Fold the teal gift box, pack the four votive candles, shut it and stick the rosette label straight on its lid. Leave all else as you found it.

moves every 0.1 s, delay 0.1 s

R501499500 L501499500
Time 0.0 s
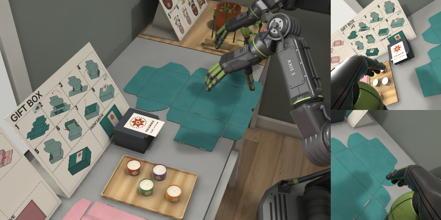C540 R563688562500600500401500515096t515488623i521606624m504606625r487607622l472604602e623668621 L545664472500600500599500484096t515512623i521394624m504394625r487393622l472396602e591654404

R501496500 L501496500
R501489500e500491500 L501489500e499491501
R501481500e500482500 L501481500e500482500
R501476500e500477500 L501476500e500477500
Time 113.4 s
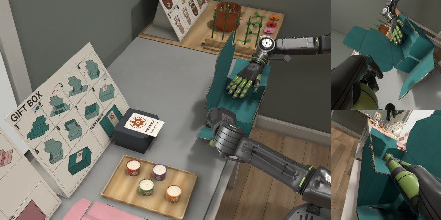C540 R578732543484589456440456433027t558603574i527641600m504650606r483645598l460622587e671691575 L537701462472586543463532413032t515486608i516421609m506456575r490460566l479461560e598664376

Rt498501500l499500499
Rl499500499
Rt502499500l499499499
Rt499500501l499499499 L500499502
Rl499500498
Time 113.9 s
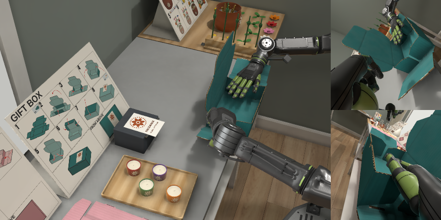C540 R578732543484589456440456433027t557604574i527641600m504650606r483645598l460623586e671691575 L537701462472586543463532413032t515486608i516421609m506456575r490460566l479461560e598664376

Rt500499501l499501497 L501500502
Rt498500500l499501496
hold
Rl498502495
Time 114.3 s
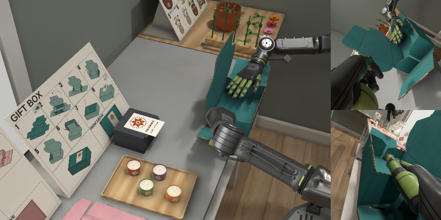C540 R578733543485589456440457433027t555604574i527641600m504650606r483645598l460625583e671691575 L537701462472586543463532413032t515486608i516421609m506456575r490460566l479461560e598664376

Rt499500501l499500498
Rt498500501l499499501
Rt498501501l500498503 Lt500500501i500499502
Rt498500501l500498503 Lt501503507i500494509m500499509
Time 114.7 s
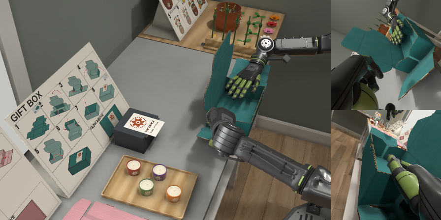C540 R578733543486589456439457433025t552605574i527641600m504650606r483645598l459625579e670691575 L537701462472586543463532413032t515486608i516421609m506456575r490460566l479461560e598664376

Rt498500501l500498504 Lt504512513i502484514m499493529
Rl500498504 Lt501520514i504477512m499466546
Rt499500501l500498504 Lt497521507i505485506m500446538
Rl500497504 Lt497514501i506495501m501452518
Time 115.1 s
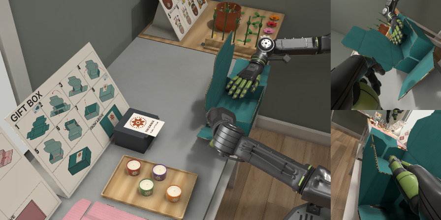C540 R578733543486589456439457433025t549606574i527641600m504650606r483645598l460625581e670691575 L537701462472586543463532413059t518498622i517402624m505447607r490460566l479461560e598664376

Lt499506499i505498500m502470503
Rt501500500l499496504 Lm501486500
Rl499496505
Rt502499500
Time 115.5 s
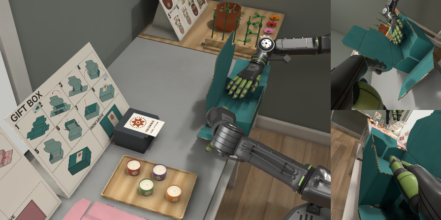C540 R578733543486589456440457433024t548606575i527641600m504650606r483645598l460623584e671691575 L537701462472586543463532413096t515512623i524395624m506396626r490460566l479461560e598664376

R503509501500500497500t502499500
R503509501500500498500t502499500
R502509501501500500500t503499500l499498502
R502509501501500501500
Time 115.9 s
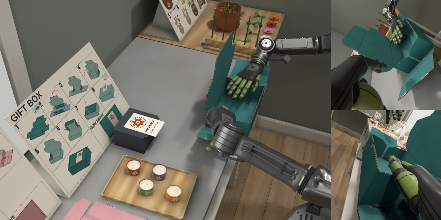C540 R578733543485589457440457433025t550605574i527641600m504650606r483645598l460622586e671691575 L537701462472586543463532413096t515512623i524395624m506394626r490460566l479461560e598664376

R503509501500500500500t502499501i500500499
Rt501499501
Ri500500499
Rt500499501i500504495
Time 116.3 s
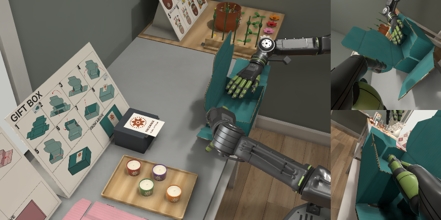C540 R577733543482589458441456432024t551605574i526639602m504650606r483645598l460621586e671691575 L537701462472586543463532413096t515512623i524395624m506394626r490460566l479461560e598664376

hold
Rt500499501l500500501 L499503494499500500500t500494502i500501501m500501500
L496513481497500501500t500489503i499503501m500503500r500500499l500500499
Rl500500501 L494521471496500501500t500496501i499500500m500501500r499500500l501500500
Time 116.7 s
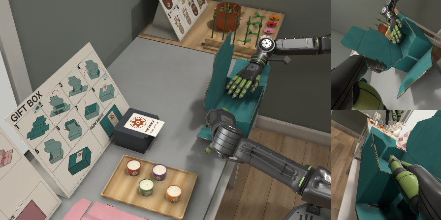C540 R577733543482589458441456432025t549605574i526640601m504650606r483645598l460622586e671691575 L537702461472586542463531412096t515511624i524395625m506394626r490460566l479461560e598664376

Rl499500500 L494525468496500501500t500495501i500502501m500503500r500500499l500500499
Rt503499501l499500500 L495526476496500502500t500492501i500504501m500505500r500500497l501500497
R504509500500500498500t502500501 L498530488495500502500t500502500i500501501m500499500r500500501l500499500
R504509501 L501531499495500502500t499506499i500501500m500501500r500500501l500500501
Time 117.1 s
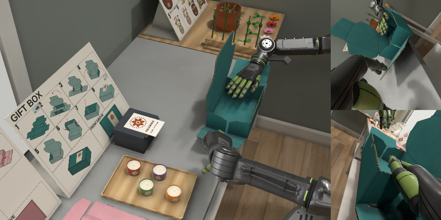C540 R577733543482589458441456432025t550605574i526640601m504650606r483645598l460624585e671691575 L534714448470588537462525411086t516500626i523399626m506399626r490460564l479461558e601666374

Rt501499500 L503531505495500502500r500500502e499507506
Rt499500500 L505522509498499500500
Rt501499500l500498502 L507502517505499498500i501496499
Rt501499500 L510488522511500496500t500501500
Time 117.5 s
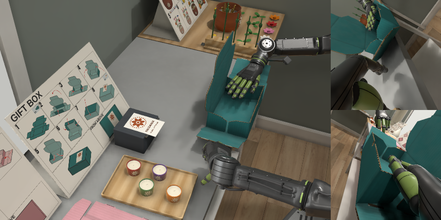C540 R577733543481589458441456432024t549606574i526640601m504650606r483645598l460624584e671691575 L535725449469589533462520410091t515507625i523403627m506399626r490460566l478461559e601670376

Rl499498502 L510482523514500495500
Rt501500500 L510483523515500493500t500498500i500497499
Rt501500500 L509485525515501493500t500493502i499501500m500501500r500500498l501499499
Rt500500501m500499500 L508486527512501495500t500489502i499504501m500504500r500500497l501500497
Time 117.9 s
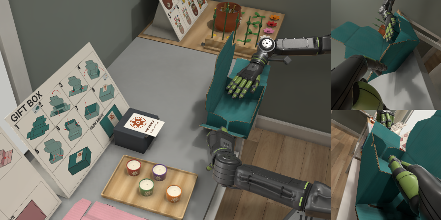C540 R577733543481589458442456432024t550606574i526640601m504650606r483645598l460622587e671691575 L539718460477582552466543416092t515506625i524398626m506400626r490460566l478461559e602673378

Rm500503496l499501498 L508485528508500497500t500488502i500504501m500506500r500500497l501500497
Rl499501498 L509486528505500498500t500488501i500503500m500506500r500500497l501500497e497501505
Rl499501498 L508489528503500499500t501489500i500503500m500506500r500500497l501500498
Rl499501497 L507493527503500499500t500494500r500500497l500500498
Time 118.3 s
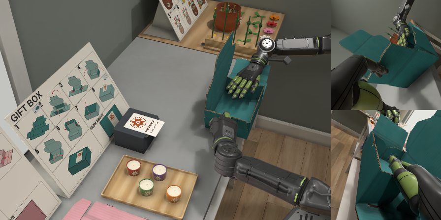C540 R577733543481589458442456432024t549606575i526640601m504650607r483645598l460622587e671691575 L543712472481577561468554422069t515492627i523408628m506407626r490460562l479461556e601676381

Rt501499500l499501496 L508497527504500498500t500496499i500499499m500503500r500500497l500500498
Rt502499500l499502495 L507499521503500499500t500516498i501494498m500493500r500500504l500500503
Rl499502494 L504499511t500516498i501491497m500491500l500500504
Rl499503494 Li501494497m501491499
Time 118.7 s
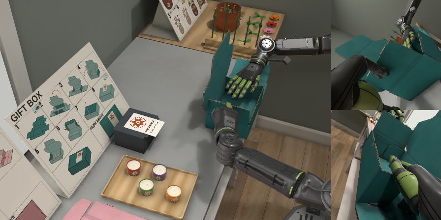C540 R577733544482589458441456432024t548606574i526640601m504650606r483645598l460624582e671691575 L546711482482574565468558425071t515495626i523411628m506407626r490461562l479461556e600679385

Rt502499501l499500500 Li501495498m501494499r500500502l500500502
Rt501500501 Li500496497r500500502l500500502
Rl500498504 Li500497499
Rt501499501l501498504 Lm500499500
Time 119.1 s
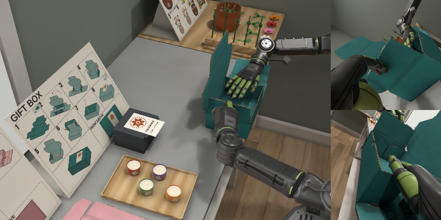C540 R577733543483589458441456432024t551606574i526641601m504650606r483645598l459625580e671691575 L546711482482574565468558425086t515503625i524404626m507400625r490460566l479461559e600679386

Rt499499501 Lm499500500r500499500
Rt500499501l501498503 Lm500501500
Rt503498501l500498503 Lm500502500
Rt503499501l500498503 L503499506501500499500t500499500m500501500
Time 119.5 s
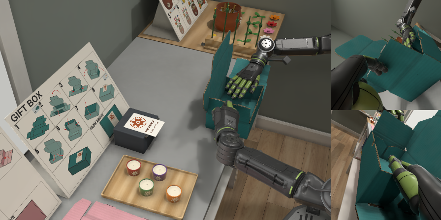C540 R577733543482589458441456432024t549606574i526641601m504650606r483645598l460624582e671691575 L546711482482574565468558425086t515503625i524404626m506400625r490460566l479461560e600679386

R505510500 L507500516503500499500t500493501i500502501m500503501r500500499l500500499
R505511500l500498503 L510501524505500498500t500487501i500506500m500506500r500500497l500500497
Rt502498500l500499501 L511502527505500498500t501479501i500509501m500511500l501500497e499510513
R504511500l500498502 L511505527503500499500t501483500i500508500m500509500r500500497
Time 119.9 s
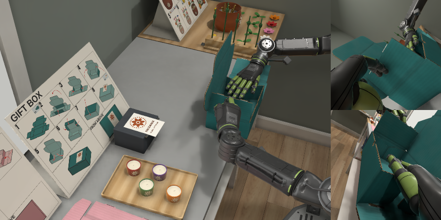C540 R577733543482589458441456432025t552605574i526641601m504650606r483645598l460623584e671691575 L549711489484571569470563428071t515493626i523409626m506406625r490460564l478461558e600682389

Rt504497501l500498503 L511507526500500500500t501482497i500510499m500511499r500500497l501499498
Rt506497501l499499501 L511509524496500501500t500492497i500508498m500508499l501500498
Rl499499502 L510510522490500504500t499515499i501495499m500498500r499499503l500500502
Rt506497501 L508510518485500506500t499517501i501493500m500497501r499500505l500500502
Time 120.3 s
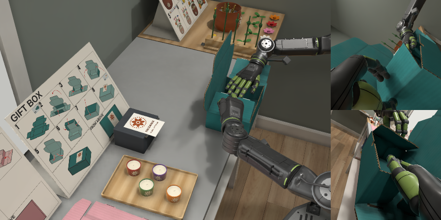C540 R577733543482589458441456432026t552604574i526641601m504650606r483645598l461623585e671692575 L553714500484572567469561427040t516475623i523422625m506418624r491460561l479460555e600685394

Rt504499501 L506509513483500507500i501493500l500501503
Rt504498501l499499502 L504508508483500508500t500501500i501501500m500503500l500500502e483475503
Rt499500501 L502508504484500507500l500500502e482473505
Rt495501500l499498502 L501508503483500507500t500496500i500505500m500505500e483475508
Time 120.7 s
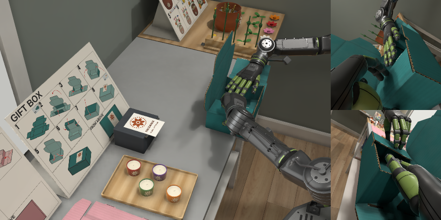C540 R577733543481589458441456432026t555604574i526641601m504650606r483645598l460624584e671691575 L555719504475584548464538415060t515490624i524414625m506416625r490460566l479461559e593677396

Rt498500500 L502508502483500507500i500506500e485478510
Rt499500500l499498502 L501508501483500507500t500495500i500500501m500505500
Rl498499501 L500508500483500507500i500498500m500505500
L500508499483500507500t500489500i500498500m500511500
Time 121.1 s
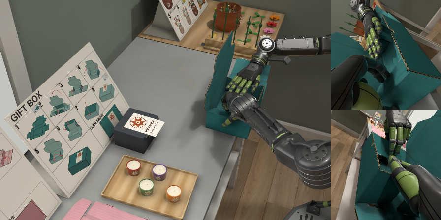C540 R577733543481589458442456432025t550605574i526641600m504650606r483645598l460622587e671692575 L555723504465590526461511409052t515485624i524416626m506422625r490460566l479461560e586667400

Rt503499501l499500499 L499507498485500506500t500499500i500501500m500501500
Rt501500501 L499506497489499505500t500496499i500504500m500501499r500500498l500500499
Rl500499499 L499503498494499503500r500500497l500500498
Rl499500499
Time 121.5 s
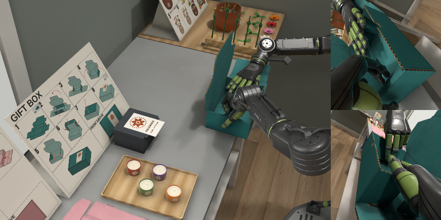C540 R577733543481589458442455432025t551605574i526641600m504650606r483645598l460622587e671692575 L554725503458590509461491408045t515481624i524417625m506424625r490460566l479461559e583663406

Rl499500498 Lr500500498l501500498
Rt500499500l499500498
Rt501499500l499501497
Rt500499500l499502496
Rt500500501l499503495
Rt500500501l499503494 L500499499
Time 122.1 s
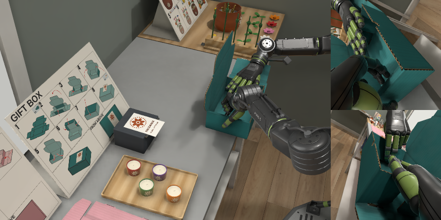C540 R577733544481589458442455432025t550606574i526641600m504650606r483645598l460622586e671692575 L554726502457590508462489408042t515478624i524418625m506424625r490460563l479461557e583662407

Rt500500501l499502495
Rl499503494
Rl499503494
Rt501499501l500502494
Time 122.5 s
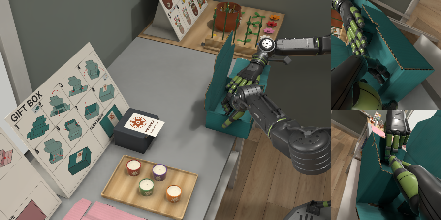C540 R577733543481589458442455432024t549606574i526641600m504650606r483645598l459626581e671692575 L554726502457590508462490408042t515478624i524418625m506424625r490460563l479461557e583662406

Rl499502494
Rl499501495
Rl500500498
Rl501499501
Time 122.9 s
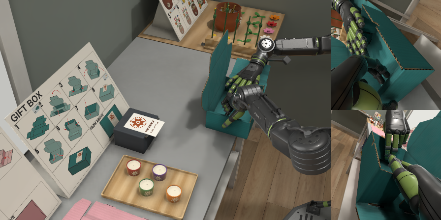C540 R577733544482589457441456433025t551606574i526641600m504650606r483645598l458628574e671692575 L554726502457590508462490408042t515478624i524418625m506424625r490460563l479461557e583662406

Rl501498503
Rl501498504
Rt499499502l501498504
Rl500498504
Rl500498504
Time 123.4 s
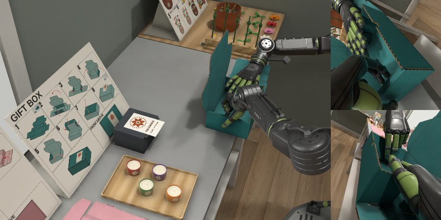C540 R577733544483589457441456433025t550606574i526641600m504650606r483645598l460626578e671692575 L554726502457590508462490408042t515478624i524418625m506424625r490460563l479461557e583662406

Rl500498504
Rt499500501m500499500l500498504
Rm500503496
Rl500498503
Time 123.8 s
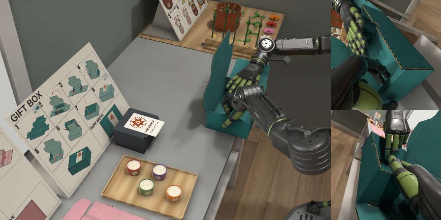C540 R577733543482589457441456433025t550606574i526641600m504650606r483645598l460625581e671692575 L554726502457590508462490408042t515478624i524418625m506424625r490460563l479461557e583662406

hold
Rt500499501l500498503
Ri500500499l500498503
Rl500498504
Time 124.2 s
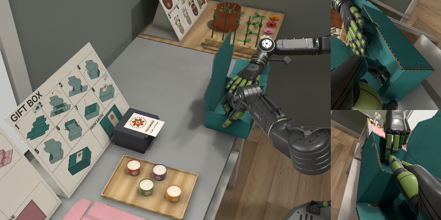C540 R577733543482589458441456432024t549606574i526641600m504650607r483645598l460624583e671692575 L554726502457590508462490408042t515478624i524418625m506424625r490460563l479461557e583662406

Ri500500499l500497504
Ri501504495
hold
Rt500500501
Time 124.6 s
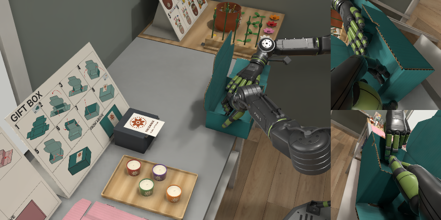C540 R577733543481589458441456432023t548606574i526638603m504650606r483645598l460623585e671692575 L554726502457590508462490408042t515478624i524418625m506424625r490460563l479461557e583662406

Lr500499499
L499501498498500500500
Rt500499501l499499501 L498502497
Rt502499501 L498501497504501499500
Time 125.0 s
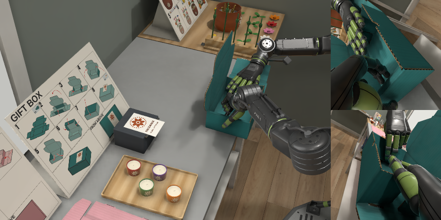C540 R577733543481589458442455432024t549606574i527640601m504650606r483645598l460622586e671692575 L554726502457590507462489408042t515478624i524418625m506424625r490459562l479461557e583662407

Rt503498501 L498501496510501496500
Rt503498501l500499500 L498500496513500494500
Rt501499501 L498500496514499494500
Rt500500501 L498500496514500495500t500497500i500504500m500506500
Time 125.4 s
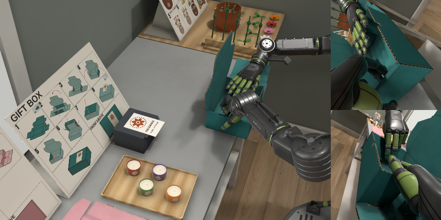C540 R577733543481589458441455432024t550605574i527640601m504650606r483645598l460622586e671692575 L553726501461591515460499408043t515478624i524418625m506423625r490459562l479461557e585665402

Rl499498502 L499500497513500495500
Ri500503496l499499502 L499499498509499497500t500497500i500504500m500506499
Rt501498501 Lt500497500i500504500m500506499
Rt502498501 Lt500497500i500504500m500507499
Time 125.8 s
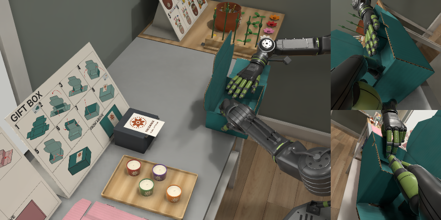C540 R578733543482589458441456432024t551606574i527640601m504650606r483645598l460622586e671692575 L553726501469589533462520410038t516476624i524421625m506425626r490459562l479461557e589671398

Rl500500501 L499500500500500500500t500495499i499505499m500508498
Lt500494499i499505499m500508498r500500499l500499499
Rt502499501l499500500 Lt500494499i500505499m499509498
Rt501499501l500498502 Lt500494499i500505500r500500499
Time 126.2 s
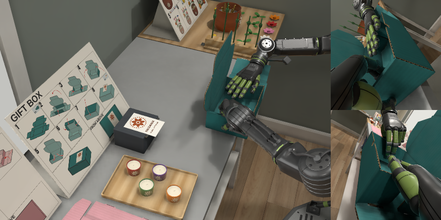C540 R577733543481589458441456432025t551605574i526640601m504650606r483645598l460623585e671692575 L553726501469589534462521410030t516471623i523425625m507428625r490459562l479461557e589671398

Rt500500501 Lt500493499i500505500m499509498r500500499l500500499
Rl499499501 Lt501491498i500505500m500509498
Lt501490497i500505499m500509497r500499499
Rt499500500 Lt501488496i499505499m500510497r500499499l501500499
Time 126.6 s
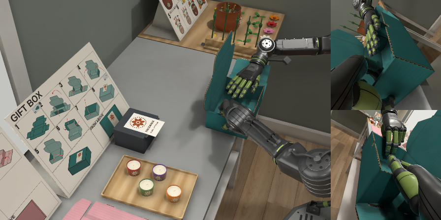C540 R577733543482589458441456432025t551605574i526641601m504650606r483645598l460623585e671692575 L553727501469589534462521410021t516468623i523431625m506433625r490459561l478460555e589671398

Rt500499500l499499500 Lt501487496i499505499m500510497r500499499
L502498502496500501500t501487496r500500499e494490504
Rl500499501 L502498503490500504500t501485495i500505499m499511496r500500499l500499499
Rt501499501 L502499504487500506500t501484495i500505499r500500498
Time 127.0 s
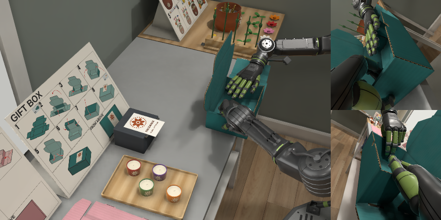C540 R577733543482589458441456432024t549606573i526641601m504650606r483645598l460623585e671692575 L553726501468589532462518409018t516467623i523433625m507435625r490458560l479460554e588670398

Rt502499502 L503499504486500506500t501486496m499509497l500500499
Rt503499502 L503499504485500506500t500493498i500501500m500503499r500500499
Rt501499501 L502500504485500506500t499502501i500497501m500499501r500501507l500502505
Rt500499501 L501500502490500504500t499491498i500501500m500502500
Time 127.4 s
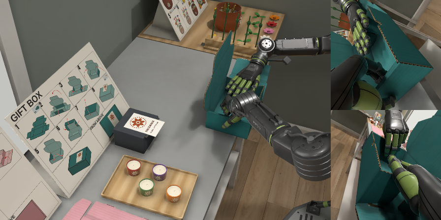C540 R577733543482589458441456432025t551605574i526641601m504650606r483645598l460623585e671691575 L553726501460590513461496408018t517469624i523435624m506437624r490458558l478459553e584662404

Rt499500501 Lt500481494i499507499m500507498r500500502l501500502
Rt499500501l500499502 L500499498503500498500t501478493i499509498m500509497r500500497l501499498
L500499497509500496500t500478492m500510496
Rt500499501 L499499497513500495500i499509498r500500497l500500498
